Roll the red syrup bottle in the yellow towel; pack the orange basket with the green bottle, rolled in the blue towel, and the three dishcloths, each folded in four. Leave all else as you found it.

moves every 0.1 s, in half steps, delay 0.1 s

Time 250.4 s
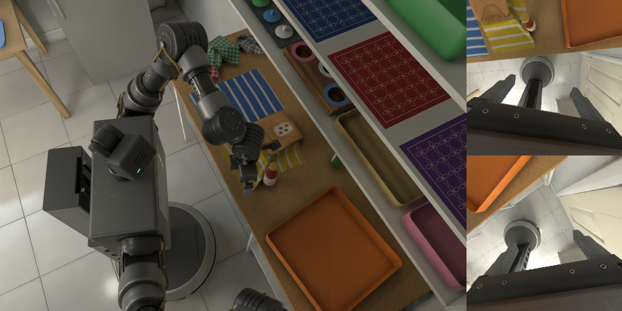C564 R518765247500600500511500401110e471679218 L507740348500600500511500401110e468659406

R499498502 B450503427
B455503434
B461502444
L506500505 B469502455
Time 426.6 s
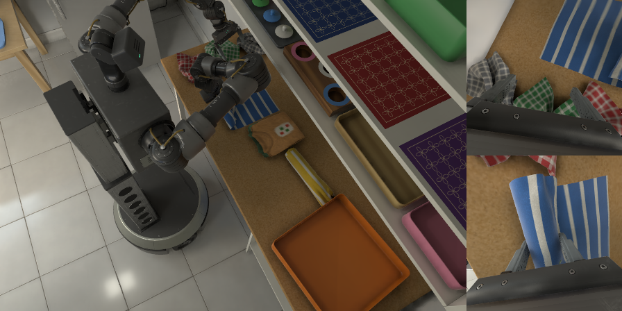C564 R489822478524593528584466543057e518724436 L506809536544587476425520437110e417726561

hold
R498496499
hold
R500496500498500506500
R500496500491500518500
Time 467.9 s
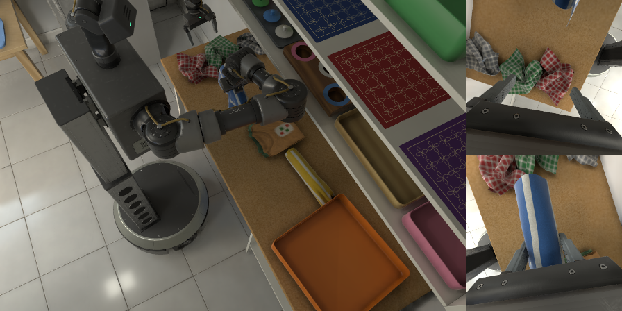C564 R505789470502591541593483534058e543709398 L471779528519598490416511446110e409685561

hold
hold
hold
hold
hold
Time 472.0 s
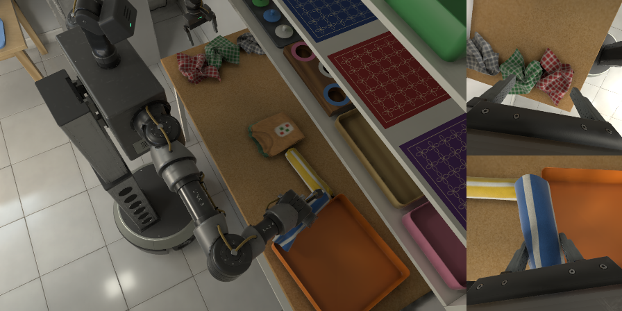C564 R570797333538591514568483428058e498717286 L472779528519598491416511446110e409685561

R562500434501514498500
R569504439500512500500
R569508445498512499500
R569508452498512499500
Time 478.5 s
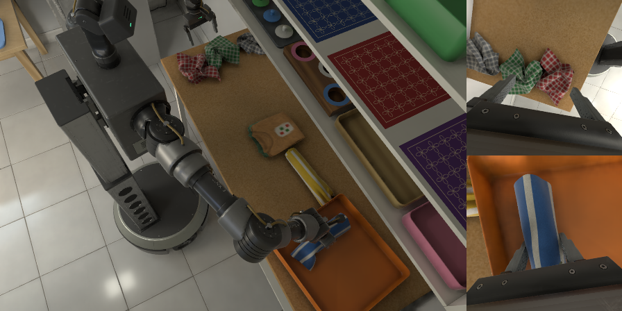C564 R590822325540591508556483419058e517720300 L472779528519598491416511446110e409685561

R492498507
hold
hold
R499496502
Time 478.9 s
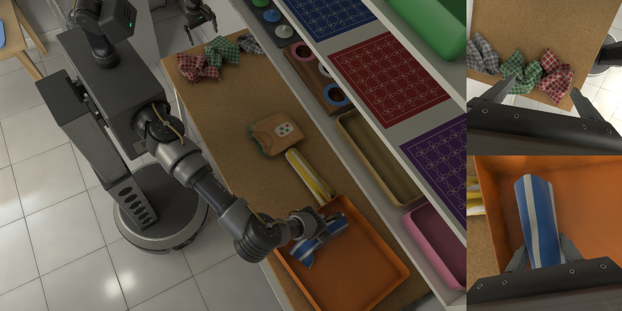C564 R589823327540591508556483419058e517720299 L472779528519598491416511446110e409685561

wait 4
R497500500
R497502500
R499506502
R499506502
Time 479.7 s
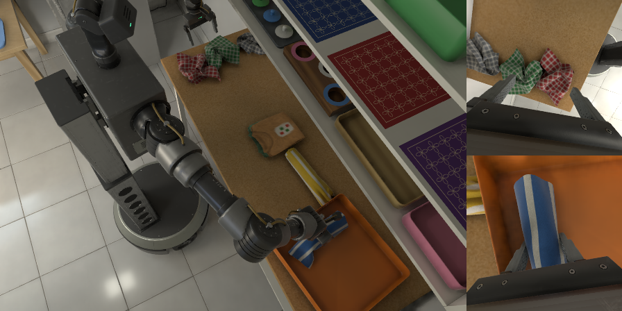C564 R588823327540591508557483419058e517720300 L472779528519598491416511446110e409685561

R498506503
R497506500
R498496499
hold
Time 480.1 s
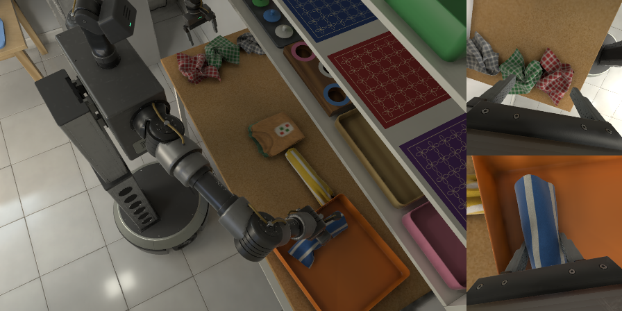C564 R588825327540591508556483419058e517721300 L471779528519598490416511446110e409685561

hold
hold
hold
hold
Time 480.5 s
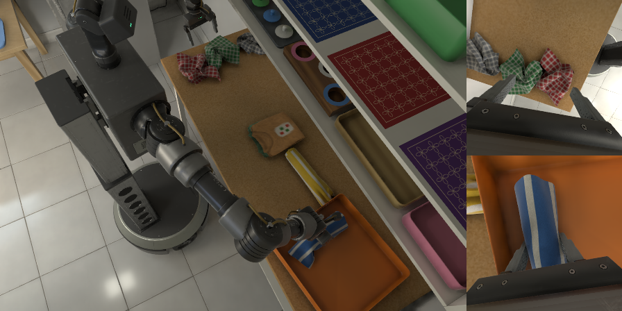C564 R588824327540591509557483419058e517721300 L472779528519598491416511446110e409685561

hold
R500498500500500500515
hold
hold
hold
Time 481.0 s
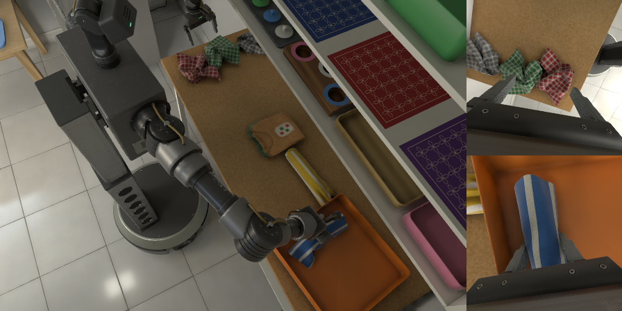C564 R588824327540591508556483419071e517721300 L471779528519598491416511446110e409685561

hold
hold
hold
hold
hold
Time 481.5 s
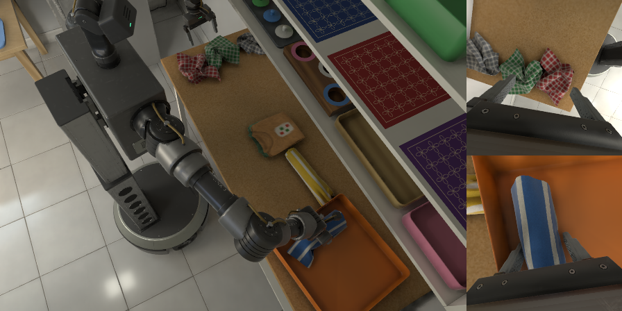C564 R588824327540591508556483419073e517721300 L471779528519598491416511446110e409685561

R500500500
R500502500
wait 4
R500488500
R498476499500500500503
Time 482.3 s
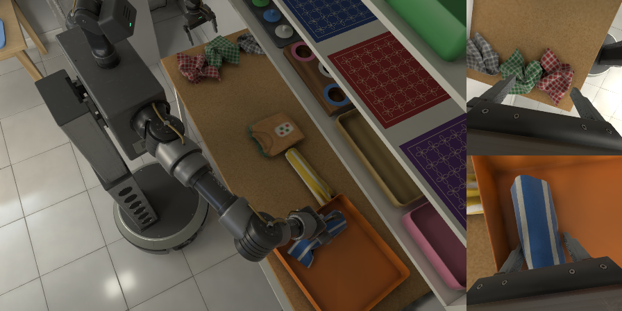C564 R588824327540591508557483419073e517721300 L471779528519598491416511446110e409685561

R497462498
R491454498
R488446496499502504500
R484440491497502508500
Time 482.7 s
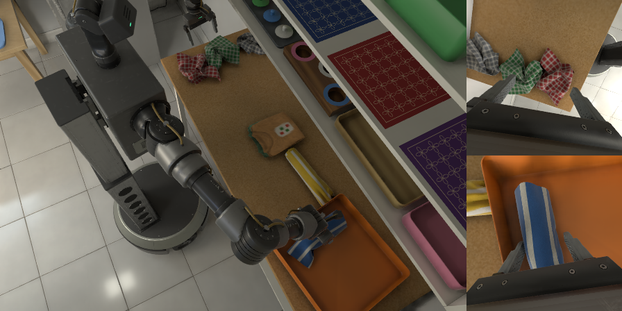C564 R588818327540591508556483419076e514719297 L471779528519598491416511446110e409685561

R480440480496502512500
R473444472495502516500
R467448468496504519500
R464448468497504518500
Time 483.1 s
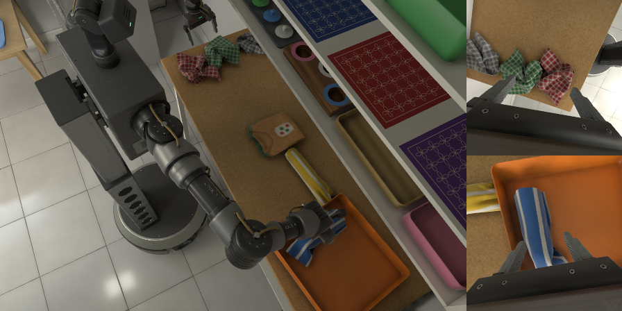C564 R583805323532595505557486419076e509716293 L471779528519598491416511446110e409685561

R460448473497502518500
R458446479497502518500
R458446489497502518500
R458450493497502518500
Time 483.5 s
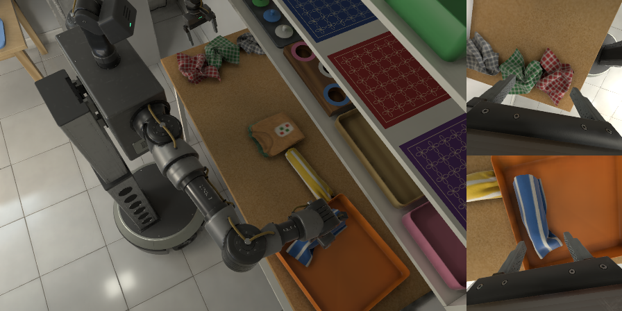C564 R576796318522597503556490418076e507715291 L471779528519598491416511446110e409685561

R467464498498500513500
R477478500498500509500
R484484501500500507500e502490501 Le500500500
R484484501e500480500 Le500502500
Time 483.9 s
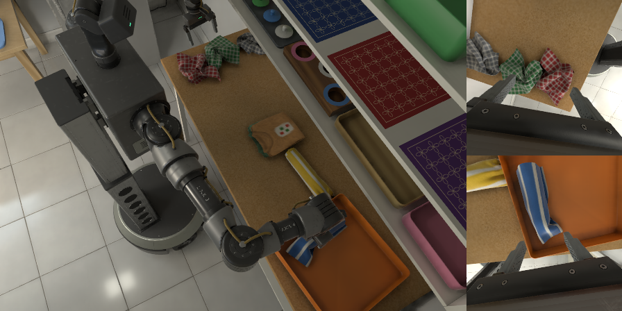C564 R569788317513599502557494418076e506713291 L471779528519598491416511446110e409685561

R482486501498500506500e500474500 Le500500500
R480482503498502506500e497472500
R482480504500502507500e500470503 Le500496500
hold
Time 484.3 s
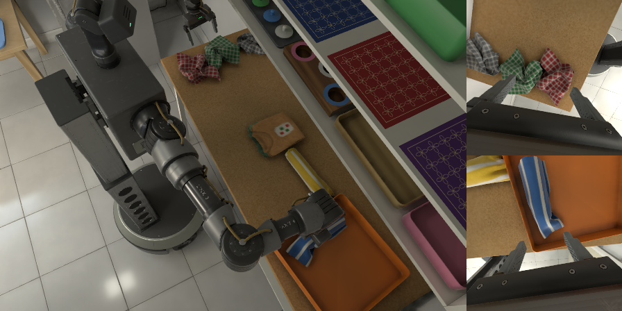C564 R565784317509600501556495417076e506708291 L471779528519598491416511446110e409685561

hold
R500498500
hold
hold
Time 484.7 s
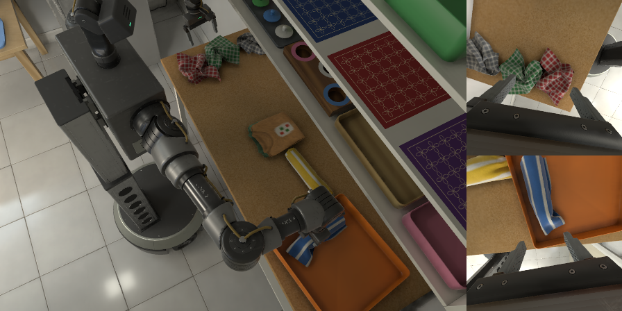C564 R565783317508600501556496417076e506707291 L471779528519598490416511446110e409685561

R499502512501496496500 L495502504
R498506523503492492496 L491506506499502502495
R494510538506488489500 L486508509
R488512549507486488492 L484510511499502502490
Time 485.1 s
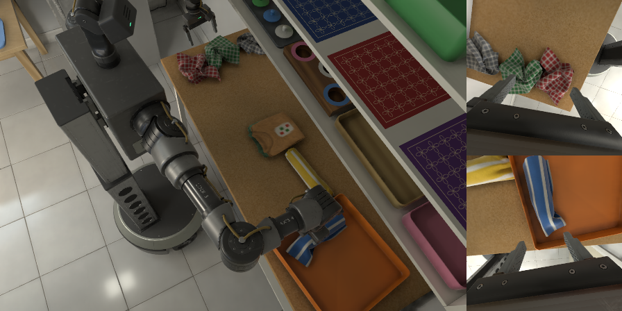C564 R564784320511599503559496419076e504706290 L470780529518598490416510447109e408686561

R486514562509482484500 L480514513499502502500
R483516570512480481496 L478518513499502504495
R482516574513480480500 L476518515499504504500
R481516576513480480496 L479516514498504503496
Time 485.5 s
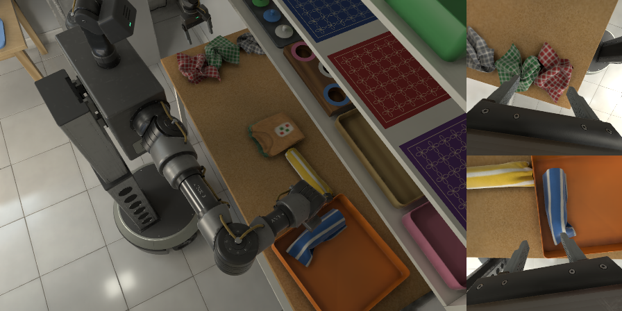C564 R561787333522597511568493427064e501703288 L466783531516598489415508448095e405688563

R477516578513478482500 L479516514498504503500
R474516578512478484500 L478518513498502503495
R471516578510478487500 L478520513499502504500
R469518582506478492496 L479520512499504504495
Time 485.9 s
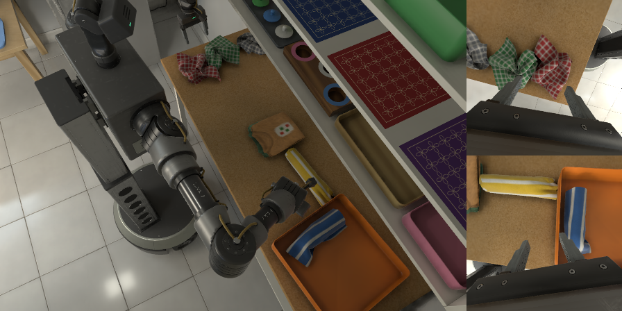C564 R557790348531593522577490437060e501704288 L462786534513598487414505450086e402690565

R465520584504476495500 L480520513
R463522585502476497500 L482520511498502503495
R463520585504476495500 L482520511498502503500
R462518587504478495495 L480522510498504503496
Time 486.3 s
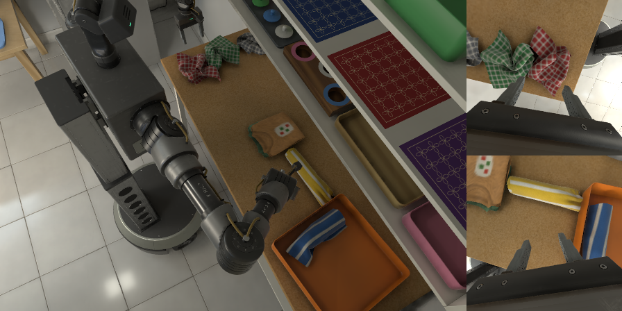C564 R550794365530591529586488450056e508710292 L458790536511598486412503452076e400693566

R462514584504478495500 L480522510498504503500
R460510583502476497500 L481522508498504503496
R460506580503474500500 L484522508e487526508
R460504580503474500497 L484522508502502501496e487528508
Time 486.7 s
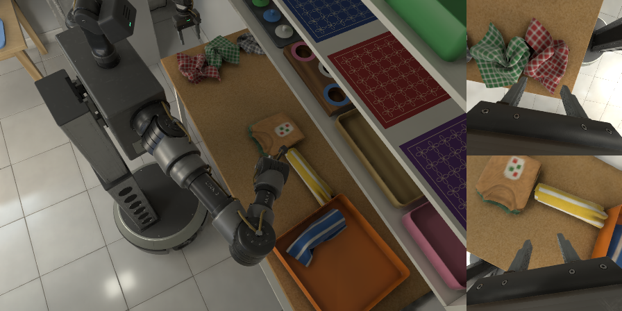C564 R543797380528590535591486462051e514717297 L455794538508598484411500454068e398695567

R459502577504472501500 L484522508
R456500575503470502500 L485522506500502500497
R454498571502470504500 L485524506
R453498570502470504497 L485524506500502500496e485524506
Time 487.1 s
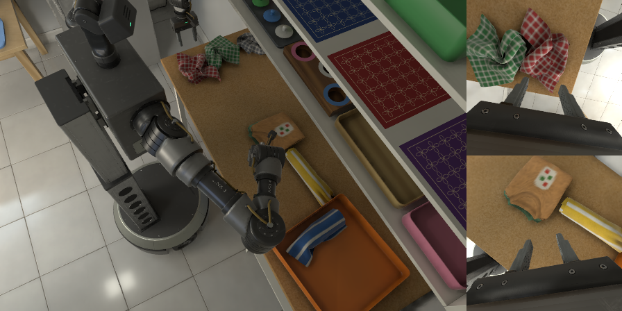C564 R535798395520589541597487480048e522726306 L452799539508599485411500455061e396700568

R453500565504470505500 L485526506500502500500
R454500561504470505500 L487526508500502500497
R455500554502468504500 L485526506500502500500
R458500549502468504500 L486526505500502500496
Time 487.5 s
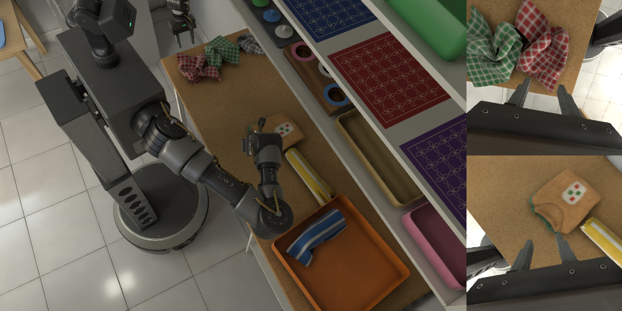C564 R525797408508588546600491501045e529734316 L449804541507598484410500456054e393705569

R459500544502470507500 L486528505500502500500
R459500542501470508500 L488528506500502500496
R458500536501470508500 L488528506
R459500534500470507500 L488528503500502500500e488532503
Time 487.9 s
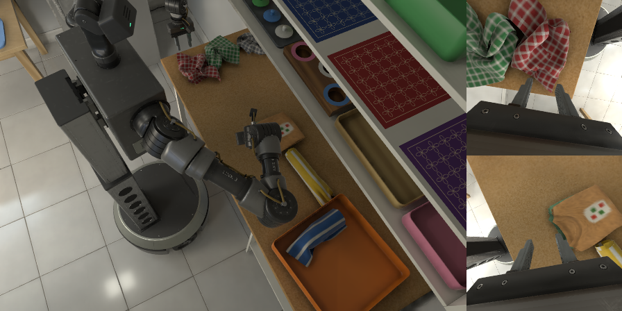C564 R516797419492588547597495525045e534739328 L446810542507598484409500458046e392709569

R462500527501474506500 L489526502
R468500523501476506500 L492524501500502500496
R475498516501482506500 L493518502
R483498510500486503500 L494512501
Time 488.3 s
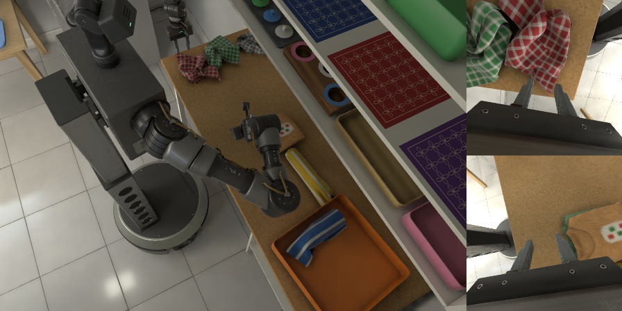C564 R509798424482587545592498540045e536741334 L444815543507598484409499459042e390713570

hold
hold
hold
R500500500
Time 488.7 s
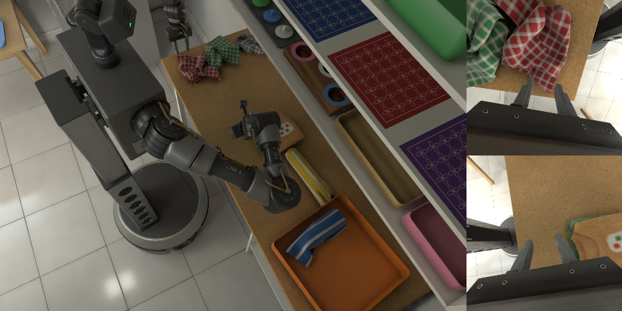C564 R507797425478587544589499546045e537742336 L443817543507598484409499459042e390714570

hold
L502500501
R500502500
hold
L501500498
hold
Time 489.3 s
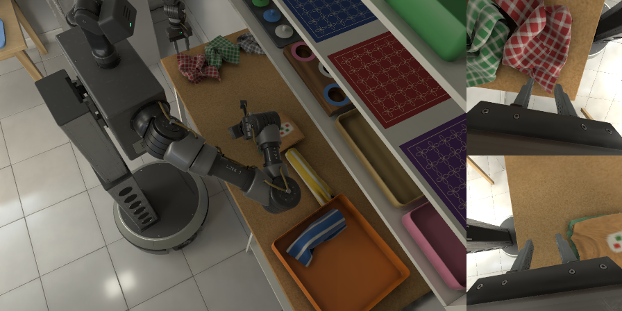C564 R507798425478587544589500546045e537742336 L444817543507598484409499459042e390714570

hold
L497500500501494498500
L496500502500488497500
L494500501498480499500
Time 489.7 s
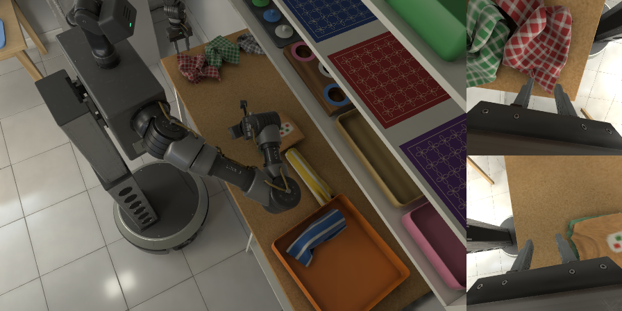C564 R507798425478587544589500546045e537742336 L444817543508598484410500457042e389715570

L493500502498474499500
L493500502498468499500
L492500504500464497500
L493500502500462497500
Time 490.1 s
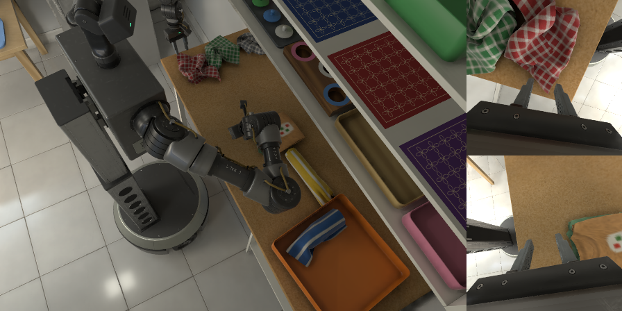C564 R507798425478587544589500546045e537742336 L442817543511598485418500443042e386716570

L492502504500462497500
L495502504497462498500
L495502504498462496500
L496502502500462497500
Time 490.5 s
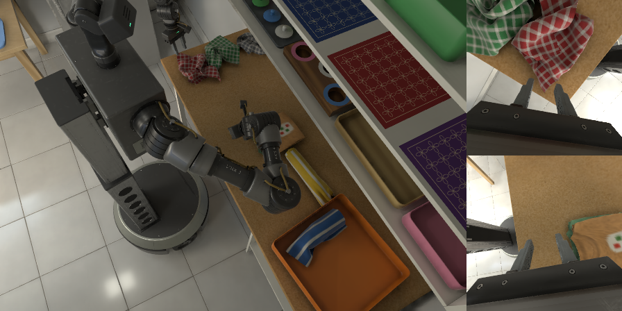C564 R507798425478587544589500546045e537742336 L441817544516598488436501423042e380717571

L494502501500462497500e487498500
L495502504498462499500
L498502503498464499500
L498506503498462499500
